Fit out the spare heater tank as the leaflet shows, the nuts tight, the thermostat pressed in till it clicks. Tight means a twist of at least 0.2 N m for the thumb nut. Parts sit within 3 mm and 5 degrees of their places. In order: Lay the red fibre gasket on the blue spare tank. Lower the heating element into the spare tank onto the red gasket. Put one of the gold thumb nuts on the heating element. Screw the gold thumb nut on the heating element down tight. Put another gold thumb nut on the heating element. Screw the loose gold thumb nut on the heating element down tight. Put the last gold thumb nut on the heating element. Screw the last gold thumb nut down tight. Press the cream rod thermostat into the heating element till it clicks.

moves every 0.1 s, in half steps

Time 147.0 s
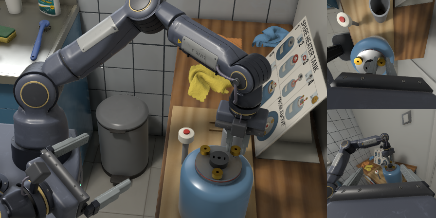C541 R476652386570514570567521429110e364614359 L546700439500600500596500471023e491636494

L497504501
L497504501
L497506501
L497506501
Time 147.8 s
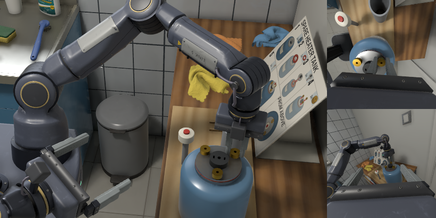C541 R476652386570514570567521429110e364614359 L546702439500600500596500471023e491637494

L498500499500546500505
L501500498500594500500
L501500498500612500500
L499500497500616500500
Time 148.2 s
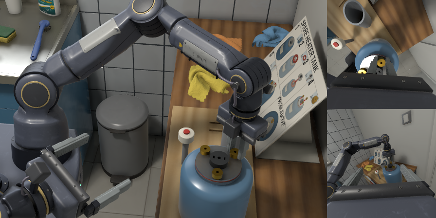C541 R476652386570514570567521429110e364614359 L546702438500600500560500420023e493639495

L500500496500616500500
L498500495499616502500e513528506
L497500496500614500500
L497500496500608500510
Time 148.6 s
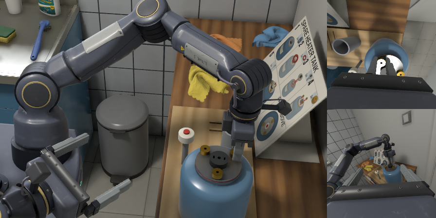C541 R476652386570514570567521429110e364614359 L547702438500600500480501402030e495644496

L496500498500568500507
L497498501500520500500
L498496504500460500500
L498496504500412500500
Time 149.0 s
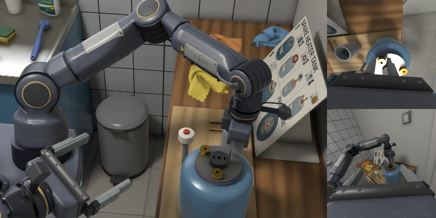C541 R476652386570514570567521429110e364614359 L546702438500600501480501402030e495644496

L498498504500390500500
L498498504500386500500e495488497
L497498505500384500500
L496498504500388500500
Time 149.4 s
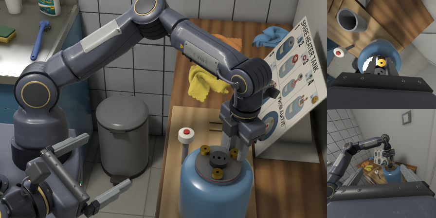C541 R476652386570514570567521429110e364614359 L546702439499600501560501420030e494641496

L494498504500386500500
L495498502500392500495
L496498503500430500500
L497500501500474500500
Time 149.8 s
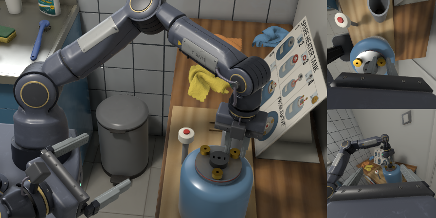C541 R476652386570514570567521429110e364614359 L546702439500600500595500470025e491637494

L500500500500538500495
L501500498500588500495
L501500498500610500500
L501500498500614500495
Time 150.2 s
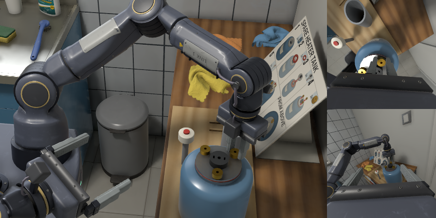C541 R476652386570514570567521429110e364614359 L546702438500600500561501420024e493639495

L499500497500616500500e512526508
L499500497500614500500
L497500496500614500500
L497500496500608500510
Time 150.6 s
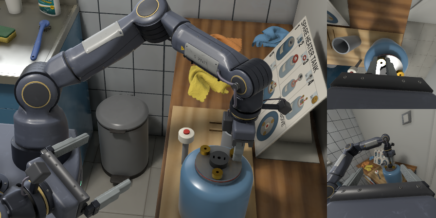C541 R476652386570514570567521429110e364614359 L547702438500600501482501402024e495644496

L496500498500572500506
L497500501500526500500
L499500502500464500500
L498500504500412500500
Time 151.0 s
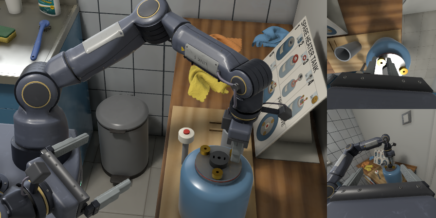C541 R476652386570514570567521429110e364614359 L547702438500600501480501402030e495644496

L498498504500388500500e495488497
L497496505500386500500
L497498505500386500500
L496498504501386498500
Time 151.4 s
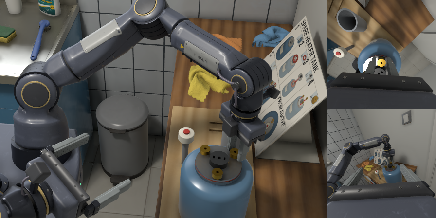C541 R476652386570514570567521429110e364614359 L546702439499600500559501419030e494641496

L494498504501384498500
L495498502500390500495
L497498501500430500500
L497498501500476500500
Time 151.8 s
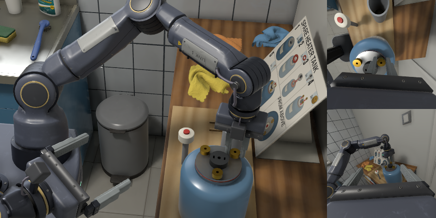C541 R476652386570514570567521429110e364614359 L546702439500600500595500470025e492637494

L498500499500538500495
L500500500500586500500
L501500498500608500500e513526511
L501500498500614500500
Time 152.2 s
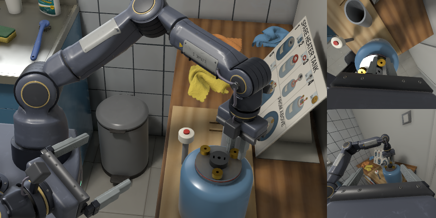C541 R476652386570514570567521429110e364614359 L546702438500600501561501421024e493639495

L501500498500618500495
L499500497500614500500
L499500497500614500500
L497500496500606500510
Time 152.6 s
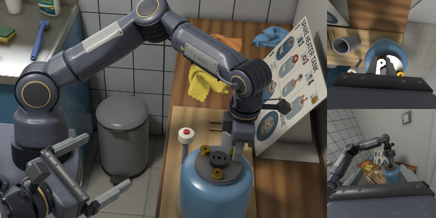C541 R476652386570514570567521429110e364614359 L547702438500600501481501402024e495643496

L498500499500570500506
L498500499500524500500
L499498502500464500500
L498498504500414500500e496492498
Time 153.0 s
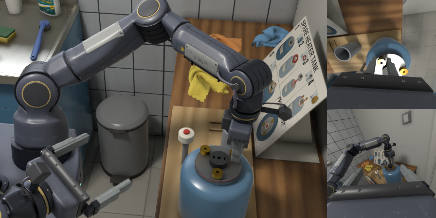C541 R476652386570514570567521429110e364614359 L547702438500600501480501402030e495644496

L497498505500388500500
L497498505500386500500
L496496503498384499500
L496498503500388500500
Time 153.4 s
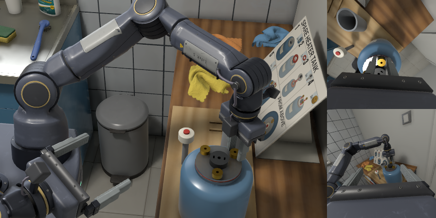C541 R476652386570514570567521429110e364614359 L546702438500600500559500420030e494641496

L496498504500386500500
L495500502500392500495
L495498502500426500500
L497498501500476500500
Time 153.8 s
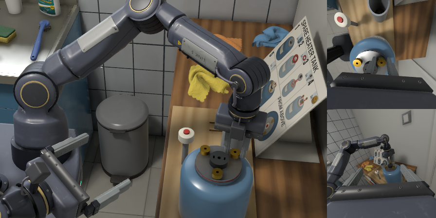C541 R476652386570514570567521429110e364614359 L546702439500600500595500470030e491636494

L500498500500538500500e506514505
L501500498500588500500
L501500498500608500495
L501500498500614500500
